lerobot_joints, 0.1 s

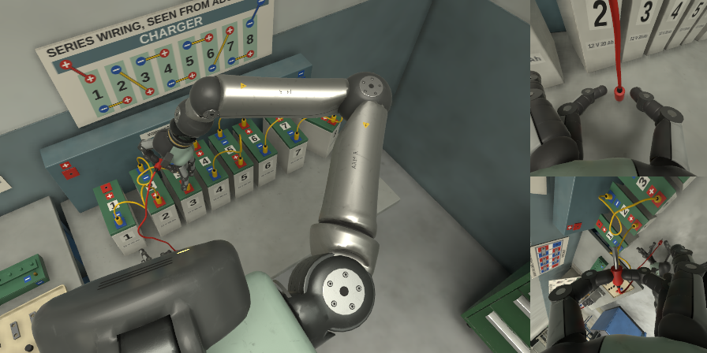R joints 113 48 -101 116 -62 3 -63, 569 -120 1158, 36 35 -86, -61 -61 -50, 9, tips 0 -16 128, 23 79 145, 0 11 130, -23 77 145. L joints -15 -6 -21 89 -8 -12 79, 508 -72 791, 78 -49 -39, -52 -85 5, 34, tips 0 27 145, 23 -102 129, 0 -25 146, -23 -103 129. Torso joints 814. Base. Camera -35 -39 1918, 48 -31 -82, -51 -86 2
{"right_j1.pos": 112.6, "right_j2.pos": 47.7, "right_j3.pos": -100.6, "right_j4.pos": 115.9, "right_j5.pos": -61.5, "right_j6.pos": 2.9, "right_j7.pos": -63.2, "right_grip.pos": 7, "right_thumb_x.pos": 0.0, "right_thumb_y.pos": -15.8, "right_thumb_z.pos": 127.9, "right_index_x.pos": 23.0, "right_index_y.pos": 78.9, "right_index_z.pos": 145.1, "right_middle_x.pos": 0.0, "right_middle_y.pos": 10.9, "right_middle_z.pos": 129.7, "right_ring_x.pos": -23.0, "right_ring_y.pos": 77.2, "right_ring_z.pos": 144.9, "left_j1.pos": -14.5, "left_j2.pos": -6.3, "left_j3.pos": -21.2, "left_j4.pos": 88.6, "left_j5.pos": -7.7, "left_j6.pos": -12.1, "left_j7.pos": 79.2, "left_grip.pos": 27, "left_thumb_x.pos": 0.0, "left_thumb_y.pos": 26.5, "left_thumb_z.pos": 144.9, "left_index_x.pos": 23.0, "left_index_y.pos": -102.3, "left_index_z.pos": 129.1, "left_middle_x.pos": 0.0, "left_middle_y.pos": -24.9, "left_middle_z.pos": 146.2, "left_ring_x.pos": -23.0, "left_ring_y.pos": -102.8, "left_ring_z.pos": 128.9, "t1.pos": 813.9, "forward.pos": 0.0, "left.pos": 0.0, "turn_left.pos": 0.0}

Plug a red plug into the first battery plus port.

{"right_j1.pos": 112.6, "right_j2.pos": 47.7, "right_j3.pos": -100.6, "right_j4.pos": 115.8, "right_j5.pos": -61.5, "right_j6.pos": 2.9, "right_j7.pos": -63.2, "right_grip.pos": 0, "right_thumb_x.pos": 0.0, "right_thumb_y.pos": -8.0, "right_thumb_z.pos": 123.6, "right_index_x.pos": 23.0, "right_index_y.pos": 78.5, "right_index_z.pos": 145.2, "right_middle_x.pos": 0.0, "right_middle_y.pos": -2.1, "right_middle_z.pos": 120.8, "right_ring_x.pos": -23.0, "right_ring_y.pos": 77.3, "right_ring_z.pos": 144.8, "left_j1.pos": -14.6, "left_j2.pos": -6.4, "left_j3.pos": -21.2, "left_j4.pos": 88.7, "left_j5.pos": -7.8, "left_j6.pos": -12.2, "left_j7.pos": 79.1, "left_grip.pos": 25, "left_thumb_x.pos": 0.0, "left_thumb_y.pos": 24.5, "left_thumb_z.pos": 144.9, "left_index_x.pos": 23.0, "left_index_y.pos": -101.8, "left_index_z.pos": 129.0, "left_middle_x.pos": 0.0, "left_middle_y.pos": -23.9, "left_middle_z.pos": 146.2, "left_ring_x.pos": -23.0, "left_ring_y.pos": -103.1, "left_ring_z.pos": 129.4, "t1.pos": 813.9, "forward.pos": 0.0, "left.pos": -0.1, "turn_left.pos": 0.0}
